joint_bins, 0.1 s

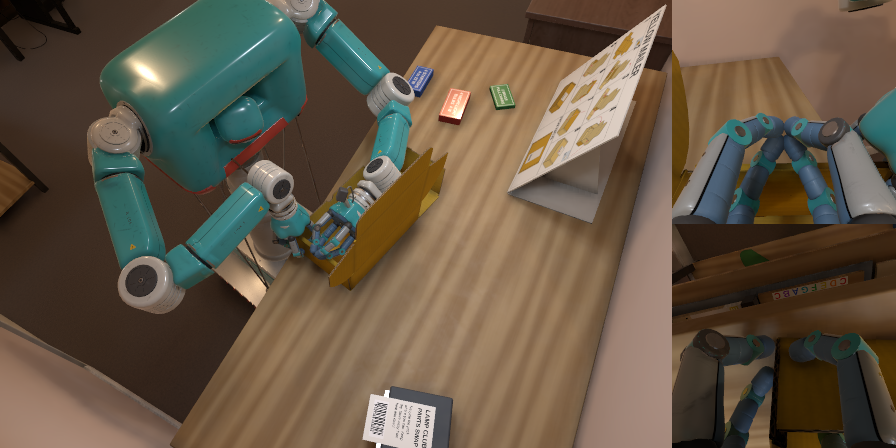R joints 69 44 -60 122 71 -99 42, 394 -133 30, 14 0 -99, 70 71 10, 20, tips 0 -19 119, 15 0 118, 0 15 118, -18 0 119. L joints 59 17 -48 80 -71 39 -102, 476 -146 105, -3 -98 -18, -72 -10 69, 4, tips 0 10 123, 9 0 123, 0 -7 122, -7 0 122. Torso joints 326. Base. Camera 890 -416 939, -43 34 -83, 75 66 -12

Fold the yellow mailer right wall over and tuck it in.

128 127 127 127 127 128 127 25 128 127 128 128 128 128 128 130 128 128 128 128 128 128 128 128 128 128 127 25 128 128 128 128 128 128 128 128 128 128 128 128 128 128 128 128
